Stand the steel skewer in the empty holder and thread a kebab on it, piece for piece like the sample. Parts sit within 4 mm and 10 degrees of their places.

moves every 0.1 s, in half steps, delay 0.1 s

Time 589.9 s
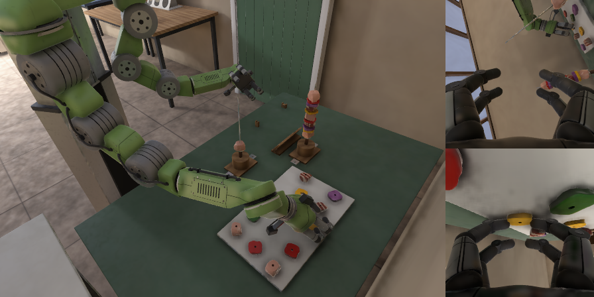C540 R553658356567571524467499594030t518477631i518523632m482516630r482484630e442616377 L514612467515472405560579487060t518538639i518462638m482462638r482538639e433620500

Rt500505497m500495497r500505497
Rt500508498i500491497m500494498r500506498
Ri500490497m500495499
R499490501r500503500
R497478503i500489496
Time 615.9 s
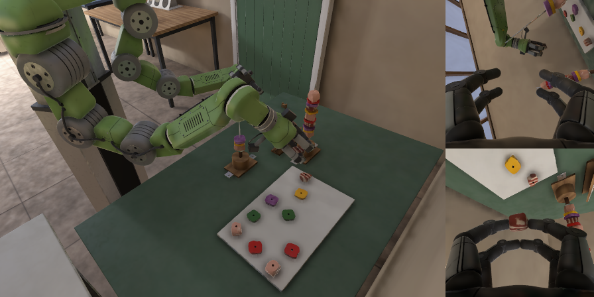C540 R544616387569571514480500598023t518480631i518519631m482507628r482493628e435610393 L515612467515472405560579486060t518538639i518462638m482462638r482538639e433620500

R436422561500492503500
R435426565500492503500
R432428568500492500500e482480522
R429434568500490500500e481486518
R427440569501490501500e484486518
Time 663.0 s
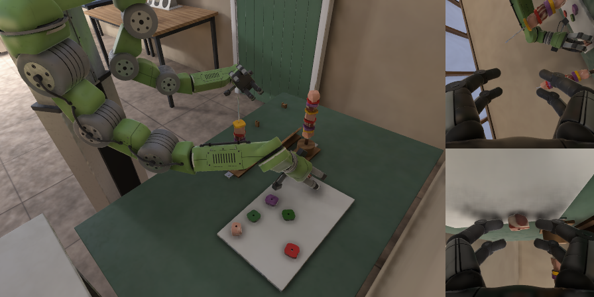C540 R558658401558571539444500583047t519468631i518531631m482531630r482469630e445618391 L515612467515472405560579487060t518538639i518462638m482462638r482538639e434616500

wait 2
Rt500505500i500494500m500495501r500505500
Rt500510500i500489500m500489501r500511500
Rt500510500i500488500m500488500r500512500
Rt500511500i500488500m500488500r500512500
Rt500508500i500489500m500489500r500511500
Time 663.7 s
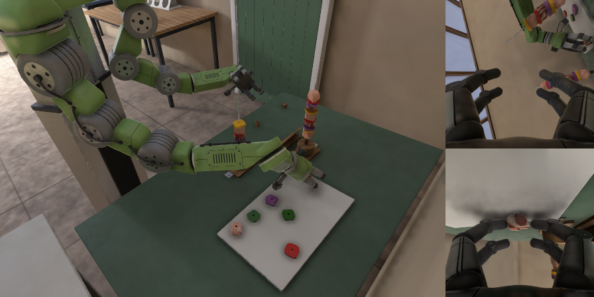C540 R558658401558571540444500583030t519477631i518523631m482523631r482477631e445618391 L515612467515472405560579487060t518538639i518462638m482462638r482538639e434616500

Rt500494499i500500499m500495500r500505500
Rt500496498i500498498
Rt500499498i500494497m500498498r500501499
Rt500506498i500490497m500493497r500506497
Ri500491497
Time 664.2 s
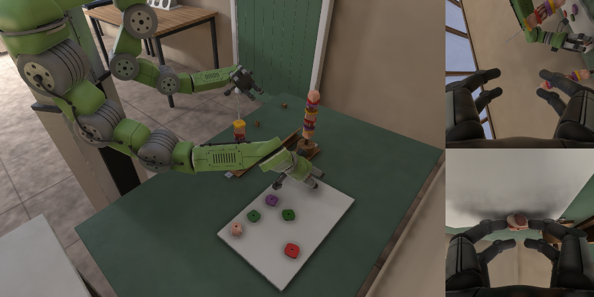C540 R558658401558571540444500583026t519476630i518518630m482514630r482486630e445618391 L515612467515472405560579487060t518538639i518462638m482462638r482538639e434616500

R497490500t500507498i500491497m500494498r500506498
R497474500
R494450503
R487424506
R477406510499502501500
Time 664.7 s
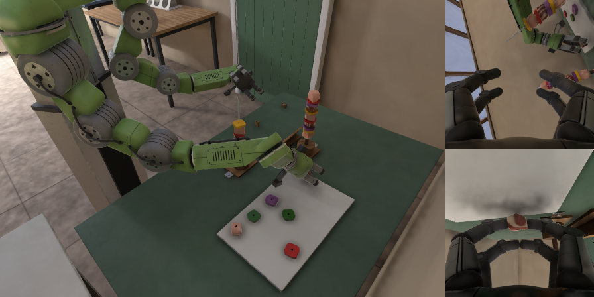C540 R557653401559571539444500583023t519477631i518516631m482507628r482492628e445617391 L515612467515472405560579487060t518538639i518462638m482462638r482538639e434616500

R468396516
R461394519498500504500
R457394521498500504500
R454396523
R449400525500500503500
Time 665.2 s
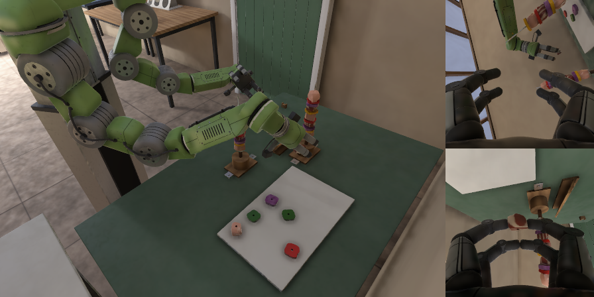C540 R549627405558572537446500584023t519478631i518516631m482507628r482492628e443612393 L515612467515472405560579486060t518538639i518462638m482462638r482538639e434616500

R445402526
R438402527500498503500
R432408529
R428414531e484472512
R421422532501496501500e478478509
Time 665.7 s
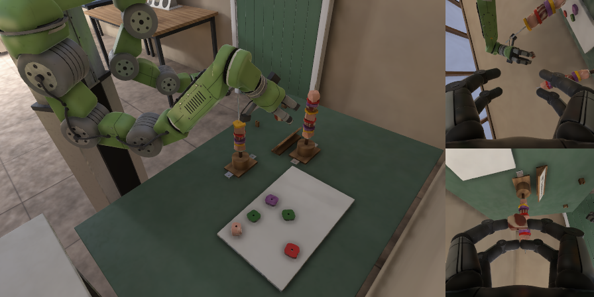C540 R535602412558573537446500584023t519478631i518516631m482507628r482492628e439606396 L515612467515472405560579486060t518538639i518462638m482462638r482538639e434616500

R414430533501494499500 Le501502501
R413442536501492499500
R418458534503492500500
R434476525503494500500
R454498518
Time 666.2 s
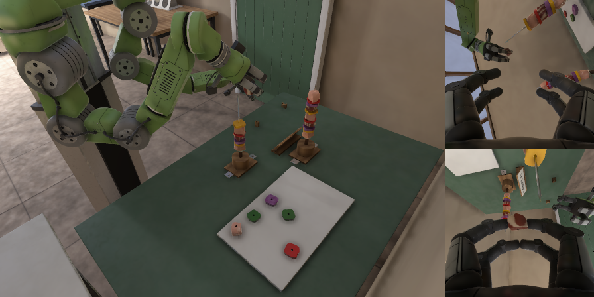C540 R514586420558571540443501582023t519478631i518516631m482507628r482492628e430602399 L515612467515472405560579486060t518538639i518462638m482462638r482538639e434617500

R473508511
R488506505500498500500
hold
hold
hold
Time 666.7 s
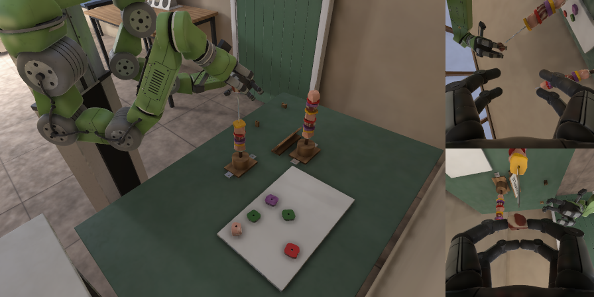C540 R507586423557571541442500581023t519478631i518516631m482507628r482492628e425603400 L515612467515472405560579487060t518538639i518462638m482462638r482538639e434616500

hold
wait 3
R496510501
R496520501
R496524501
R497522500
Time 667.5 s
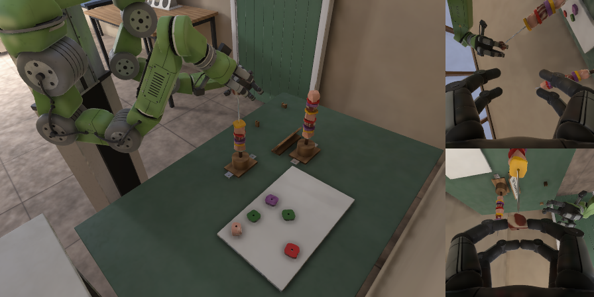C540 R507589423557571541442500581023t519478631i518516631m482507628r482492628e424605400 L515612467515472405560579487060t518538639i518462638m482462638r482538639e434616500

R497526500
R497536500
R497556500
R499576499
R499578499
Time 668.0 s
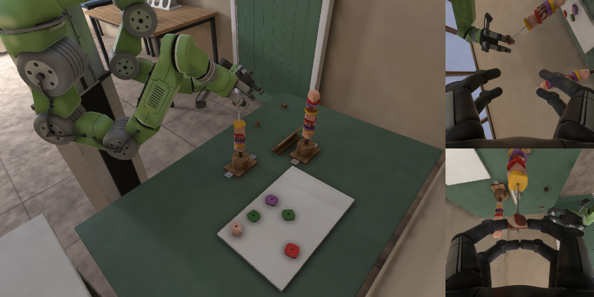C540 R507602423557571541441500581023t519478631i518516631m482507628r482492628e419614400 L515612467515472405560579487060t518538639i518462638m482462638r482538639e434616500

R497568500
R497548500
R497530500
R497514500
R497504500
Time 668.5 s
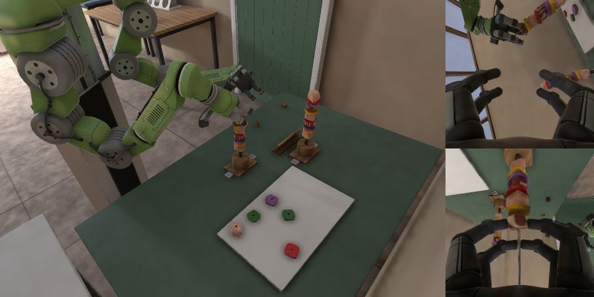C540 R507613423557571541441500581023t519478631i518516631m482507628r482492628e414620400 L515612467515472405560579487060t518538639i518462638m482462638r482538639e434616500

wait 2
Rt500503499i500496499
Rt500501500i500499500
Rt500499500i500501500m500501500r500499500
Rt500498499i500501499m500502500r500498500
Rt500498499i500502499m500503500r500497500
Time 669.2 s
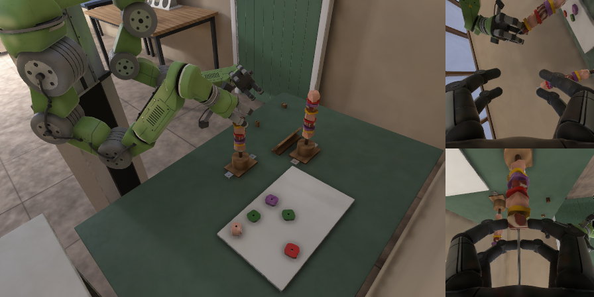C540 R507613423557571541441500581025t519477632i518518632m482507628r482492628e413620400 L515612467515472405560579487060t518538639i518462638m482462638r482538639e434616500

Rt500497499i500502499m500504500r500496500
Rt500493500i500508499m500514501r500486501
Rt500490502i500512500m500520502r500481502
Rt499494501m500518502r500482502
Rt499498500
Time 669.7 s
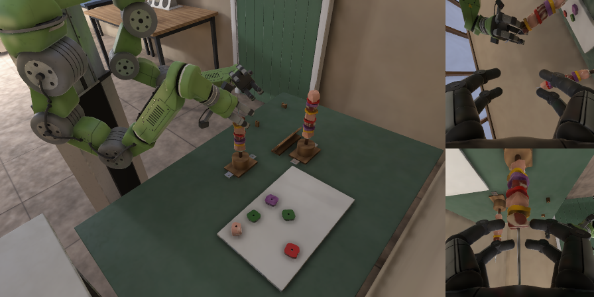C540 R507613423557571541441500581040t519469631i518525631m482519629r482480629e413620400 L515612467515472405560579487060t518538639i518462638m482462638r482538639e434616500

Rt500502500m500506501
Rt500502500
R488496492500498500500t500501499
R473494479498494504500t500501499
R467494455495488507500
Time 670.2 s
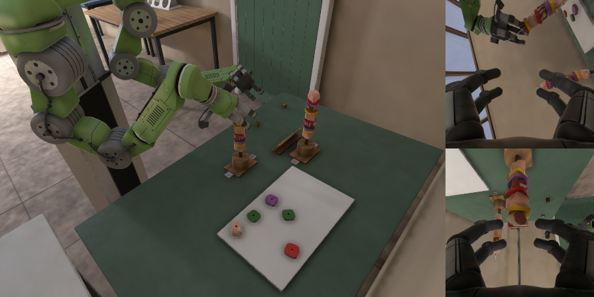C540 R506613423557571541441500581047t518468631i518531631m482531631r482469630e413620400 L515612467515472405560579487060t518538639i518462638m482462638r482538639e434616500

R474498421494480508500
R500512400494472508500
R536532397496470504500
R561552404499468501500
R570568414501466499500
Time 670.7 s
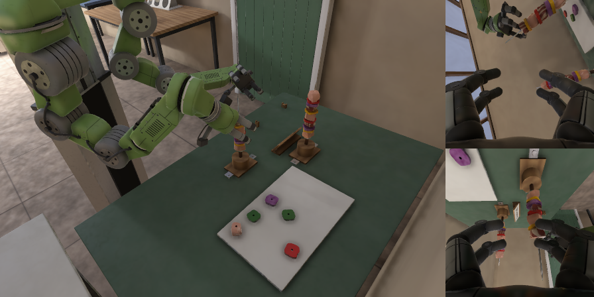C540 R506617401543576549425500566047t519469631i518531631m482532631r482469630e422613390 L514612467515472405560579487060t518538639i518462638m482462638r482538639e434616500

R570580425504464496500
R565588438506464495500
R553588449505470493500
R541582462503478494500
R527568476502486496500
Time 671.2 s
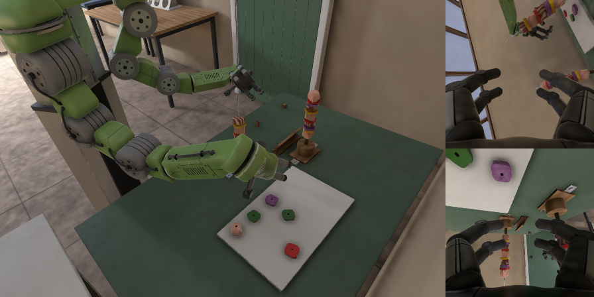C540 R522636385527572564409499541047t519469631i518531631m482532631r482469630e438612379 L515612467515472405560579487060t518538639i518462638m482462638r482538639e433616500

R513550488500492497500
R504532496
R500514500499500499500
hold
hold
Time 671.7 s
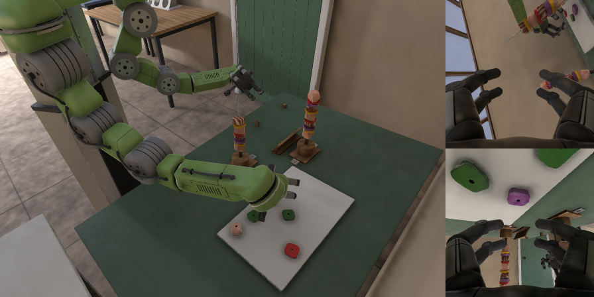C540 R526648382523571567406500533047t519469631i518531631m482532631r482469630e443612376 L515612467515472405560579487060t518538639i518462638m482462638r482538639e433616500

hold
hold
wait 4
R497514500i500499499m500499499r500501500
R499528499t500502500i500495499m500495499r500504500
R500536500t500501500i500498500m500498500r500501501
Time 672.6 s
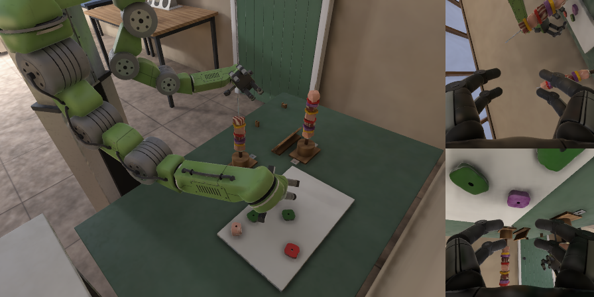C540 R526651382523571567406500534045t519469631i518530630m482530630r482470630e443613376 L515612467515472405560579487060t518538639i518462638m482462638r482538639e434616500

R500536500i500498500m500498500r500501500
R499534501t500501500i500501501m500501501
R497528500i500501500
R497514500r500499500
hold
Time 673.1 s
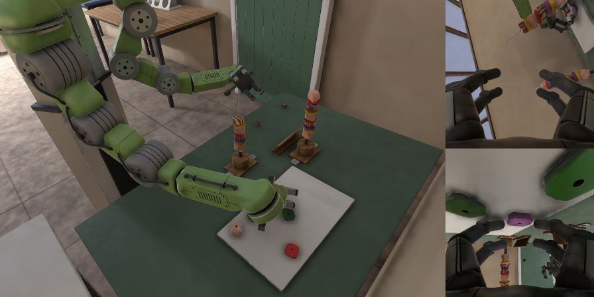C540 R526659382523571567406499533043t519471631i518529631m482529631r482471630e443615376 L515612467515472405560579487060t518538639i518462638m482462638r482538639e434616500

hold
Rt500503500i500497500m500497500r500502500
R499500501500502500500t500509500i500492500m500491500r500508500
Rt500512500i500488500m500488500r500512500
Rt500510500i500488500m500488500r500512500
Rt500496499i500501499m500489499r500511500
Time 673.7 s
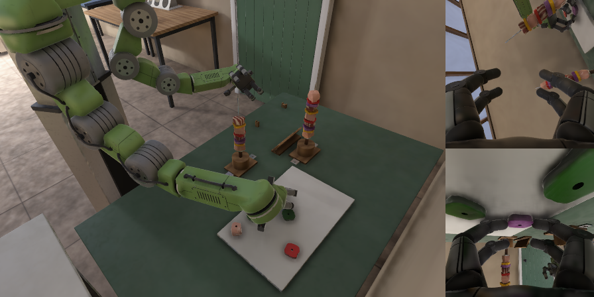C540 R526659382524571566406500534033t519476631i518526631m482523631r482477630e442615376 L515612467515472405560579487060t518538639i518462638m482462638r482538639e434616500

Rt500498497i500496497m500500498r500499499
Rt500501497i500492496m500500498r500500498
Rt500505498i500491497m500499497r500501497
R497496500t500504499i500493498m500498498r500501498
R497484500t500508498i500491498m500495499r500505499
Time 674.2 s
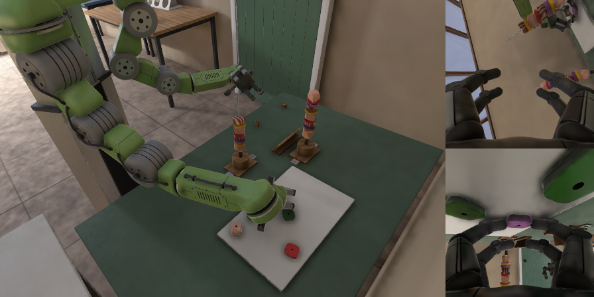C540 R526659382524571566406500534033t519474630i518523630m482516629r482483629e442615376 L515612467515472405560579487060t518538639i518462638m482462638r482538639e434616500

R499468501500502500500i500491498
R498446504500506500500t500506499i500493499m500499501r500501501
R497430508500512500500t500504499i500494498m500502501r500497501
R498418513500518500500i500493498r500497501
R498412515500524500500t500505498i500492497m500501500r500499500
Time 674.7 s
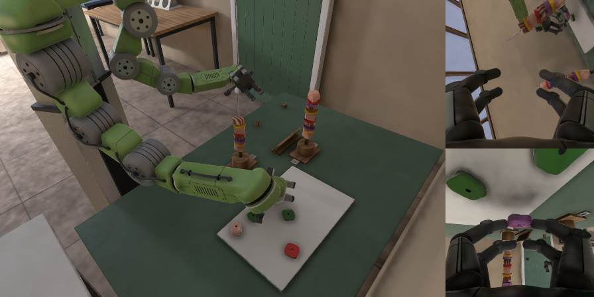C540 R526649383527571565408500539032t519476631i518524631m482512628r482486628e441614378 L515612467515472405560579487060t518538639i518462638m482462638r482538639e434616500

R498410518500528500500i500491497m500499500r500501500
R496410522500532500500t500506497i500490496m500498499r500503499e481500520
R496412522500534500500t500507497i500489496m500497499e482500522
R493414522501536501500m500497499r500503499e485496519
R493418525503536500500i500488495
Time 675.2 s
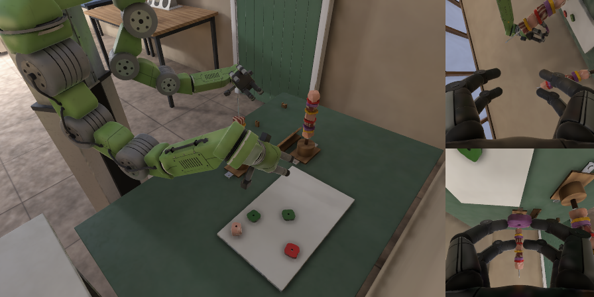C540 R526624388546572553424501565032t519476631i518523631m482512628r482487628e434613384 L515612467515472405560579486060t518538639i518462638m482462638r482538639e434616500

R493422525500536500500
R492426527500536500500
R487428528500536500500
R486432532500536500500
R484438533500536500500
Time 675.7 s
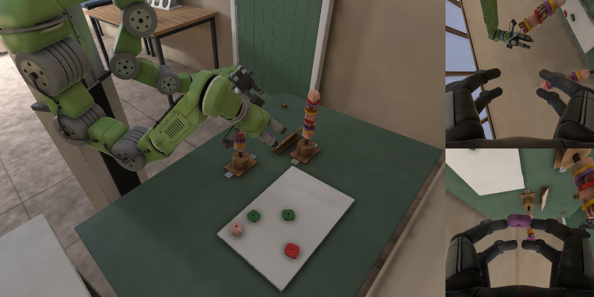C540 R524606393559571537447500585032t519476631i518523631m482510627r482489627e431611389 L515612467515472405560579486060t518538639i518462638m482462638r482538639e434616500

R483444535500536500500
R480448537500536500500
R475454541500536500500
R472460544500536500500
R470466547500536500500
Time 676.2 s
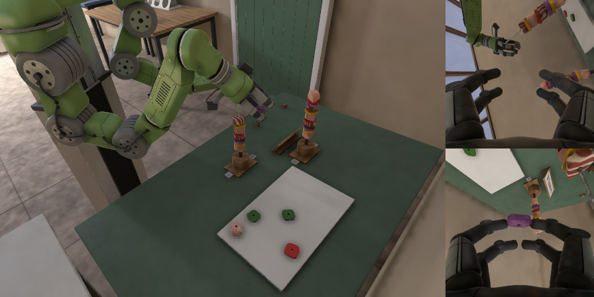C540 R519591403569571513481500598031t519476631i518523631m482510627r482489627e429607400 L515612467515472405560579486060t518538639i518462638m482462638r482538639e434616500

R468470548500536500500
R468476548500534500500
R468484545500530500500
R471494540500526500500
R476502533501522499500
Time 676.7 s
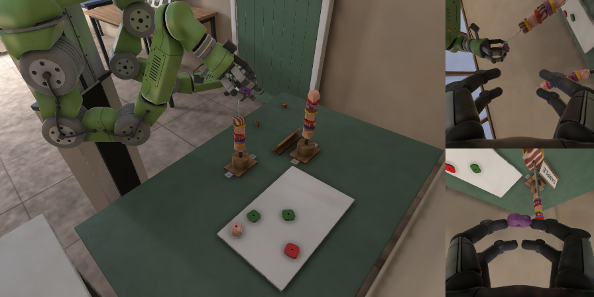C540 R512585413570571494509500600031t519476631i518523631m482510627r482489627e426605408 L515612467515472405560579486060t518538639i518462638m482462638r482538639e434616500

R483508523500516500500
R487510515500508500500t500506497i500491497m500501500r500499500
R493508507t500504498i500494499m500504502r500496502
Ri500495499
hold
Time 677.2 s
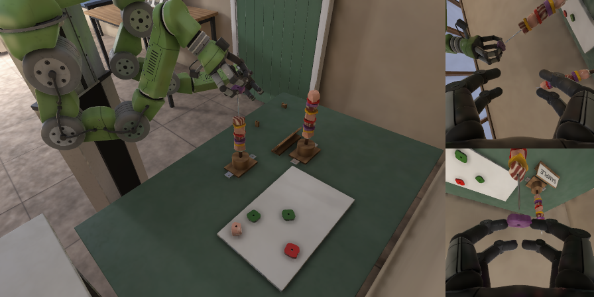C540 R508587419569571485521500598032t519475631i518523631m482512628r482487628e424606412 L515612467515472405560579487060t518538639i518462638m482462638r482538639e434616500

Ri500494498
hold
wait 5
R497500500500502500500
hold
R497500497500500500500
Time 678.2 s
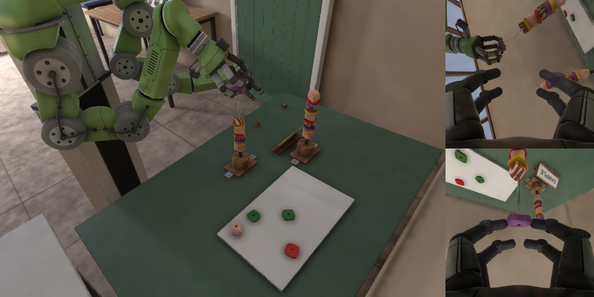C540 R508587419569571485521500598032t519475631i518524631m482514629r482485629e424606412 L515612467515472405560579487060t518538639i518462638m482462638r482538639e434616500

R497498497
R497500500
R496510501
R494518500
R494522500
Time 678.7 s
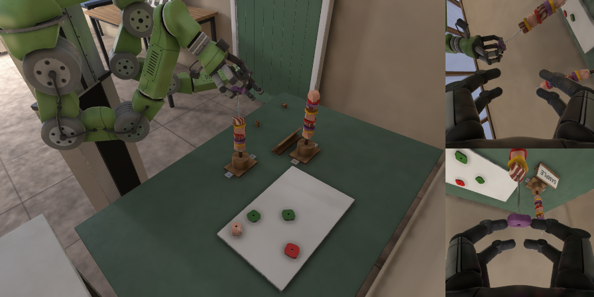C540 R508588419569571485521500598032t519475631i518524631m482514629r482485629e423606412 L515612467515472405560579487060t518538639i518462638m482462638r482538639e434616500

R497524500
R497528500e494524497 Le500498500
R499534499
R499546499
R497554500
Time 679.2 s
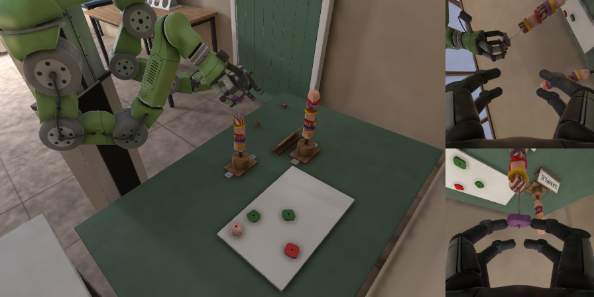C540 R508595419569571485521500598032t519475631i518524631m482514629r482485629e421612411 L515612467515472405560579487060t518538639i518462638m482462638r482538639e434616500

R496552498
R496544498
R499534499
R499522501
R497512500
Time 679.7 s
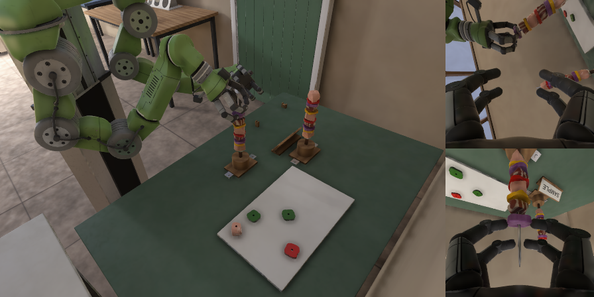C540 R508608419569571485521500598032t519475631i518524631m482514629r482485629e415619409 L515612467515472405560579487060t518538639i518462638m482462638r482538639e434616500

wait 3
Rt500502499i500497499
Rt500501500i500499500
Rt500499500i500501500m500501500r500499500
Rt500498500i500502500m500502500r500498500
Rt500498499m500503500r500497500
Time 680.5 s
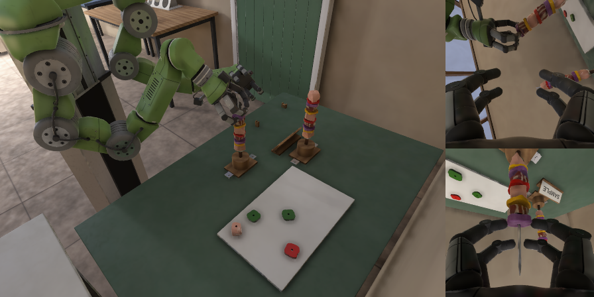C540 R508609419569571485521500598035t519474632i518525632m482514629r482485629e414619408 L515612467515472405560579487060t518538639i518462638m482462638r482538639e434616500

Rt500497499i500503499m500504500r500496500
Rt500494500i500507500m500513501r500488501
Rt500495500i500508501m500514501r500487501
Rt500497500i500504499m500512501
hold
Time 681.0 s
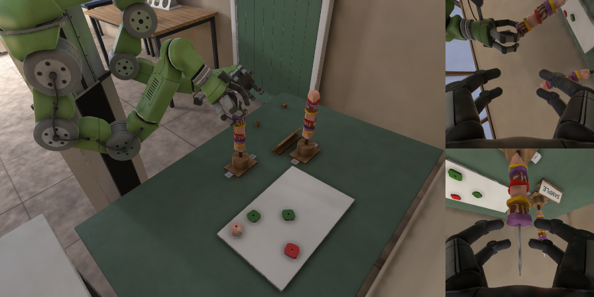C540 R508609419569571485521500598049t519468631i518532632m482527630r482473630e414619408 L515612467515472405560579487060t518538639i518462638m482462638r482538639e434616500

R486496502501500501500t500501500i500499499
R464490505501498504500
R438484491501500507500r500499500
R415484461502502511500
R427494423504506513500
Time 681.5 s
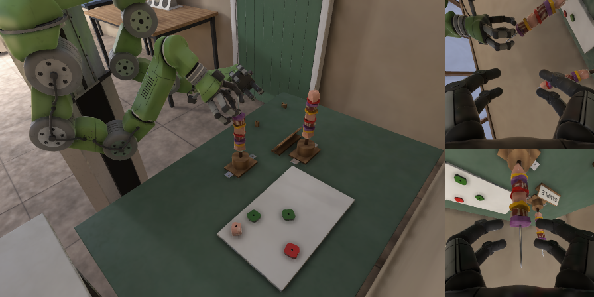C540 R501608419567573486521500598047t519468631i518532631m482531630r482469630e410618407 L515612467515472405560579486060t518538639i518462638m482462638r482538639e434616500

R464512387504512510500
R506528367501516507500
R534538368499516501500
R552546376499518499500
R562550381497518497500
